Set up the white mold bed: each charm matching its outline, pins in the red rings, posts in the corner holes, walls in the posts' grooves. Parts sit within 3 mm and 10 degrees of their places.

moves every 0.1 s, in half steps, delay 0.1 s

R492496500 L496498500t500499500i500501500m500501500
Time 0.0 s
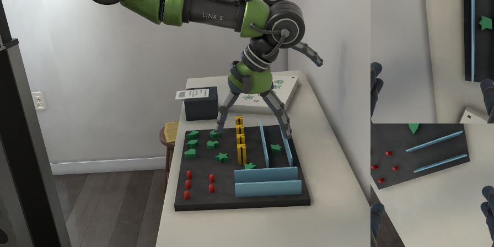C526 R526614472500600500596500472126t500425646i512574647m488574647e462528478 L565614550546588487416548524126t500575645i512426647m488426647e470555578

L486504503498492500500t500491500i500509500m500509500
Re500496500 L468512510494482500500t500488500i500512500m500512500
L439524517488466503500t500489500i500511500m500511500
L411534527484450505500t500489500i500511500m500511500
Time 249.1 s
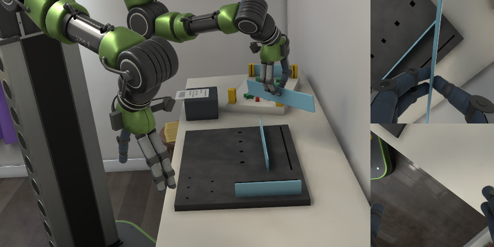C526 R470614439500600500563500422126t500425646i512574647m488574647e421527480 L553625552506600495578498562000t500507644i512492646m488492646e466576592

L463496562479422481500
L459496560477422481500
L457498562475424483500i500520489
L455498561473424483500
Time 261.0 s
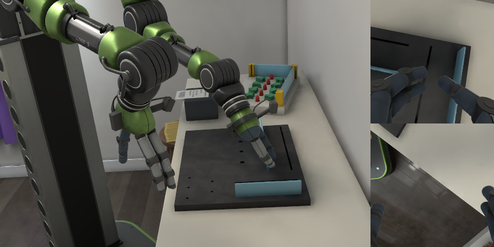C526 R470614439500600500563500422126t500425646i512574647m488574647e421527480 L537645491544590503504501400015t500516645i512485646m488485646e466572574

L488520469498512496500
hold
L498502498498502500500
hold
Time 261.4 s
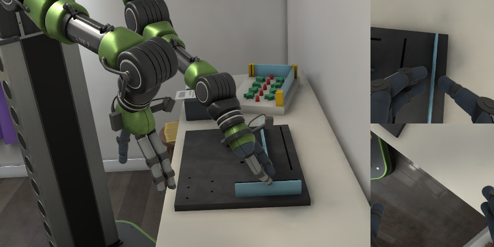C526 R470614439500600500563500422126t500425646i512574647m488574647e421527480 L534650480547588498494501400015t500516645i512485646m488485646e467568568

L498498502
hold
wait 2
L498498504
hold
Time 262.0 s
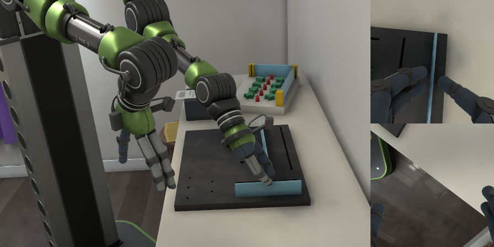C526 R470614439500600500563500422126t500425646i512574647m488574647e421527480 L534650479547588497493500400015t500516645i512485646m488485646e468568568

hold
hold
L500498502
L502502502500498500500
L502512502
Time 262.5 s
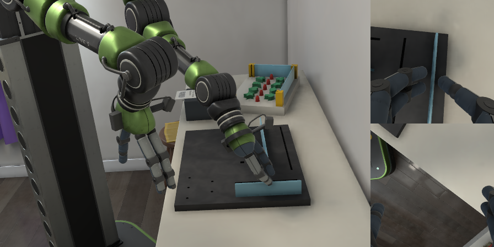C526 R470614439500600500563500422126t500425646i512574647m488574647e421527480 L534650480547588497493500400015t500516645i512485646m488485646e468569568

L502522502
L500530502
L498532502t500497500i500504500m500504500
L498524502t500496500
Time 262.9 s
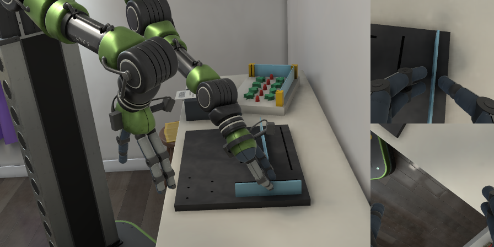C526 R470614439500600500563500422126t500425646i512574647m488574647e421527480 L535654480547588498494500400014t500516645i512485646m488485646e469567566

Li500504500m500504500
L498504502t500496500i500505500m500505500
Lt500496500
Lt500496500i500505500m500505500
